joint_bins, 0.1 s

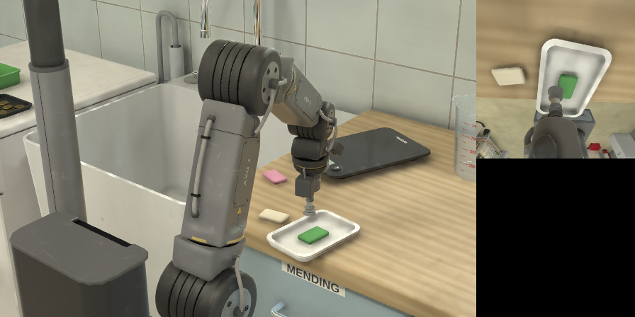R joints -1 12 13 115 -3 54 0, 452 92 43, 0 0 -100, 28 -96 0, 40. Torso joints 504. Camera -656 -692 789, 68 60 -42, 65 -76 -2

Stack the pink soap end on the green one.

124 136 131 115 125 134 121 255 128
